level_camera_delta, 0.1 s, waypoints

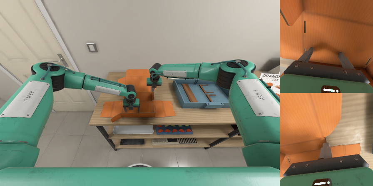R 108 544 564, 1 99 12, 100 0 0, 0. L -61 620 409, 0 100 0, 100 0 0, 90. Base. Head 0 46. Camera 1494, 0 72 70, 100 0 0

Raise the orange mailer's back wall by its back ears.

R495496439518499500501 L498512501500499501501 B500500500 E496499
